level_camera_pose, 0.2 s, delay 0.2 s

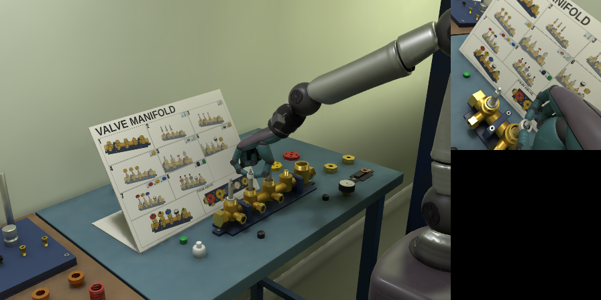R 56 525 1080, -6 99 -12, -91 0 42, 7, tips 18 31 107, 18 61 108, 6 45 63, -10 43 56, -22 42 51. Base. Camera 632, 0 38 92, 100 1 0
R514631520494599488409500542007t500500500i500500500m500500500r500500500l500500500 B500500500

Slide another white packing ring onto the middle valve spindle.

R514634520494599488409500542000t500504498i501492496l501500500
